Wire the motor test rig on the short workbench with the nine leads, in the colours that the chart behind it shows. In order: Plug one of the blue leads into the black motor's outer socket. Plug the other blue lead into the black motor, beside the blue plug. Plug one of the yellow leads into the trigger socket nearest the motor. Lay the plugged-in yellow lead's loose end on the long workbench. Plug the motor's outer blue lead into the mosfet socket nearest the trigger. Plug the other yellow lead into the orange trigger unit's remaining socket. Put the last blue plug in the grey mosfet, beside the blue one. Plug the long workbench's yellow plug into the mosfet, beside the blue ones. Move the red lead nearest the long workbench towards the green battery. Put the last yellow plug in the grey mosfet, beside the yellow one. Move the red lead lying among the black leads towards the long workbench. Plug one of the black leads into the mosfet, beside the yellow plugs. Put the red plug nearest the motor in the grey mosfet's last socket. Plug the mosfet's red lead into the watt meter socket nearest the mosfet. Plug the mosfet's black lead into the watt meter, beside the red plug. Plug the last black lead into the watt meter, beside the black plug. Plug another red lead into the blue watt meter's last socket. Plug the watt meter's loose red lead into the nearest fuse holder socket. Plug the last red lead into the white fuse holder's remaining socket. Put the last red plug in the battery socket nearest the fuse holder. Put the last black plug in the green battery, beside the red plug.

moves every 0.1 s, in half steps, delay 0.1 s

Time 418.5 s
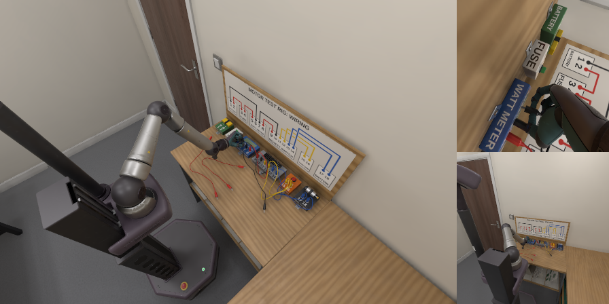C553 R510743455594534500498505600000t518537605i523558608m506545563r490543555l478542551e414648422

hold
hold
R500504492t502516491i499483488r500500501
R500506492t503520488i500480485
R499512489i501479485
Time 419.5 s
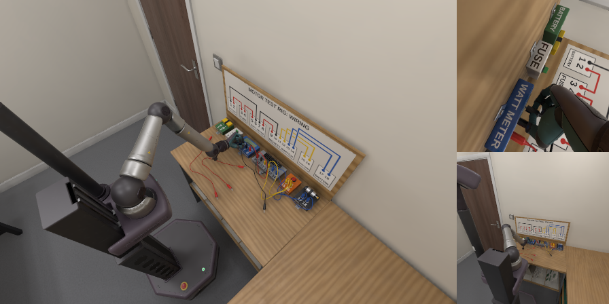C553 R510745454594534500498504600000t518537605i518558607m506545563r490543556l478542551e415649422

R498528483
R497524482t503520488r500500499
hold
R497522482
hold
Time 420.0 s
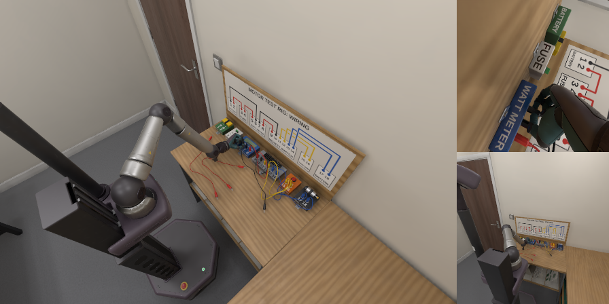C553 R509747453594534501498503600000t515538604i518560607m506545563r490543556l478542551e416651422

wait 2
R499508489
R500500494
R501496496
R501494496
hold
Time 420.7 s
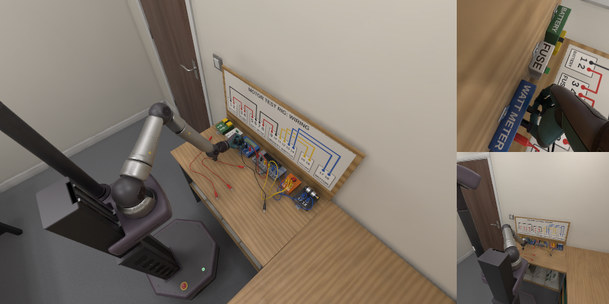C553 R510746453594534500499505600000t517538604i518559607m506545563r490543556l478542551e415650422

hold
hold
Rt501510495i502488494
Rt499500500i500499500
Rt500498500i500502500
Rt500496501i500503499
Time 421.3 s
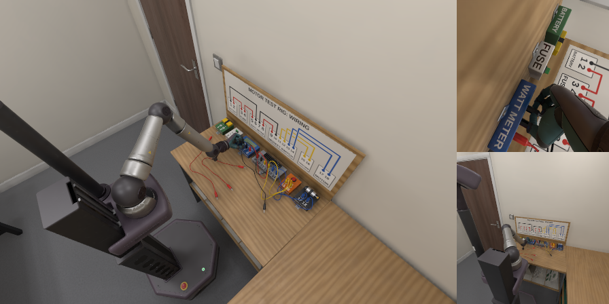C553 R509746453594534500498505600001t516537605i518561608m506545563r490543556l478542551e415650422

Rt500496500i500503499
R501498498t500497500
hold
hold
R496496499m500500501r500499501l500500501
R488494499t501498501m500499505r500498504l500498504
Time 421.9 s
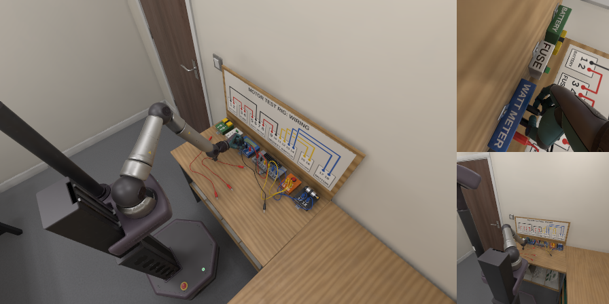C553 R510746453594534500498505600007t517533605i518564607m506545563r490543556l478542551e415650422

R477488494501500504500t501497501m500498507l500499503
R461482485501500513500m500498508r500498506l501498505
R450476470501500527500t500498501m500500506r500500504l500499502
R440476453500500546500m500500504r500500504l500500502
R439476436500502562500r500500503l500500502
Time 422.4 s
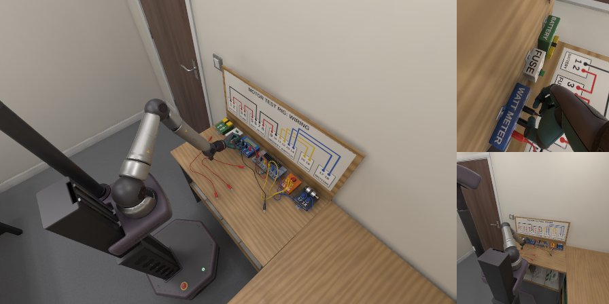C553 R502743450589545500498505600009t517530606i518564607m506544573r490541563l478540556e415639420

R442478426501502573500r500499503
R446480425503510573500m500500501r500500502
R454482432506522568500r500500501l500500502
R462484442506538560500
R472488451509554552500l501500501
